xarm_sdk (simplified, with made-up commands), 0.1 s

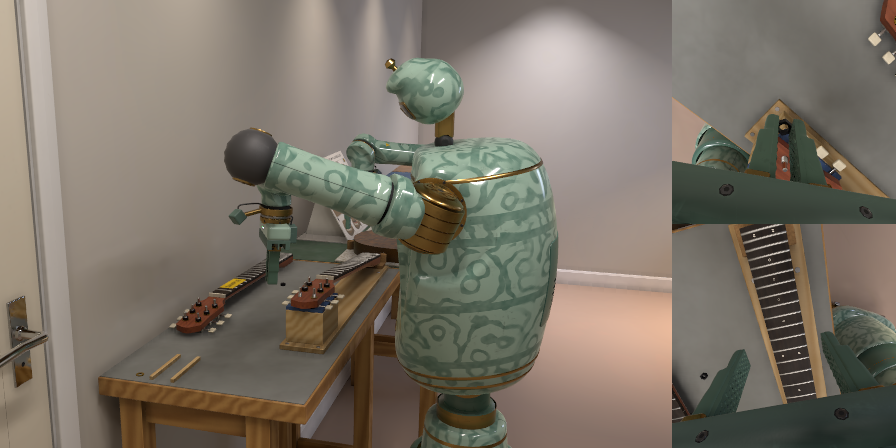R 339 -470 162, 0 0 -100, -100 1 0, 70. L 411 71 163, 7 3 -100, 49 -87 1, 12. Base. Camera -90 1447 606, 25 -94 -22, -97 -26 1
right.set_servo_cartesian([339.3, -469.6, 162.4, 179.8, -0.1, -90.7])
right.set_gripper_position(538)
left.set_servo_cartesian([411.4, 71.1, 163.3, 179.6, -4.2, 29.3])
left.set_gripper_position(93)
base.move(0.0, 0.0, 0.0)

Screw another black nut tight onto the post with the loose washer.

right.set_servo_cartesian([339.2, -469.7, 162.4, 179.9, -0.1, -90.7])
left.set_servo_cartesian([363.8, 42.1, 167.9, 179.7, -3.7, 39.3])
left.set_gripper_position(0)
base.move(0.0, 0.1, 0.0)
